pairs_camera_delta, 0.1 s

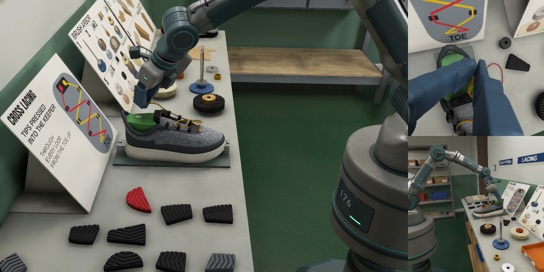R -163 -88 1071, -44 60 67, 48 -47 74, 2. Base. Camera 1502, 2 -84 -54

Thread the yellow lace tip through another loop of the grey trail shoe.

position x=-4 y=+9 z=-14 rotation rx=+0.8 ry=-5.6 rz=-2.1 grip=-2
